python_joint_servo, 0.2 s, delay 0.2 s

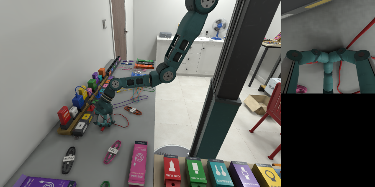R joints -26 14 72 31 -49 139, 464 251 1, 2 12 -99, -57 -81 -11, 0, tips 0 -6 137, 7 4 138, -8 5 137. Torso joints 811. Base. Camera 106 763 580, 24 -81 -53, -96 -30 1
arm.servo_j([-0.453, 0.249, 1.258, 0.539, -0.856, 2.431])
arm.gripper.move(0.000)
arm.move_thumb(0.000, -0.006, 0.137)
arm.move_index(0.007, 0.004, 0.138)
arm.move_middle(-0.008, 0.005, 0.137)
torso.move(0.811)
base.move(0.000, 0.000, 0.000)

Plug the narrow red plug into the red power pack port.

arm.servo_j([-0.503, 0.225, 1.284, 0.469, -0.821, 2.547])
arm.gripper.move(0.013)
arm.move_thumb(0.000, -0.024, 0.140)
arm.move_index(0.020, 0.011, 0.141)
arm.move_middle(-0.020, 0.012, 0.140)
base.move(0.000, 0.000, 0.001)
